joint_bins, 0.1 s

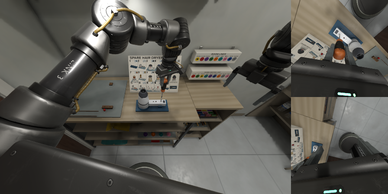R joints 141 35 -133 110 -68 34 -157, 485 -310 341, 0 0 -100, -73 -69 0, 110. L joints 112 -9 -118 61 -72 34 19, 595 0 238, 0 0 -100, -62 79 0, 31. Torso joints 747. Base. Camera 126 16 639, 64 14 -76, 21 -98 0

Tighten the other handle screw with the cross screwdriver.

128 128 128 128 128 128 128 255 128 128 127 128 129 129 167 0 129 128 128 128
